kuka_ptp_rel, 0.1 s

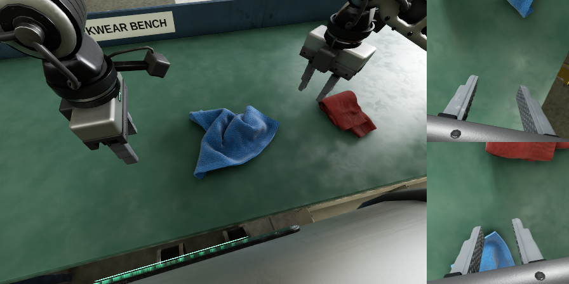R joints 50 68 -41 115 -99 106 -76, 382 -331 335, 0 -1 -100, -90 -44 0, 39. L joints 113 31 -107 125 -76 76 -1, 319 83 359, 0 1 -100, -100 0 0, 53. Torso joints 363. Base. Head -14 57. Camera 108 -17 641, 52 -13 -84, -25 -97 0

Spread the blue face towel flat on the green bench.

R: PTP_REL {A1 1.93, A2 -1.46, A3 -2.84, A4 0.44, A5 -0.29, A6 -0.42, A7 -0.24}
R: GRIP(38.7)
L: PTP_REL {A1 -1.10, A2 -3.77, A3 0.10, A4 -1.17, A5 -0.75, A6 -1.28, A7 2.81}
L: GRIP(49.8)
